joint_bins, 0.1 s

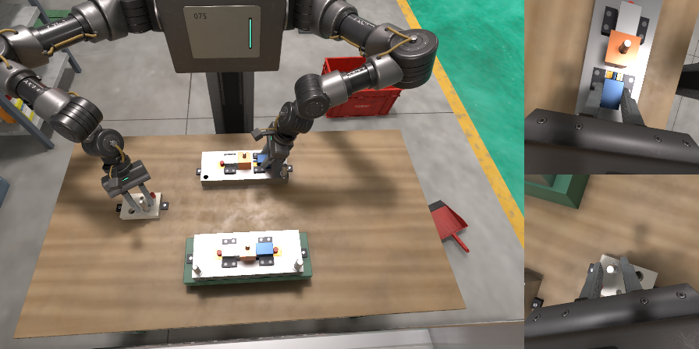R joints 102 48 -113 114 -49 -15 -58, 573 -254 65, 43 25 -87, 50 -87 0, 30. L joints 105 31 -112 123 -50 3 -89, 437 106 70, -1 -36 -93, -100 1 0, 30. Torso joints 699. Camera 926 38 836, -49 7 -87, 7 100 3

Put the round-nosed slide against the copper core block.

128 128 128 128 128 128 128 70 128 127 128 127 128 128 129 0 128
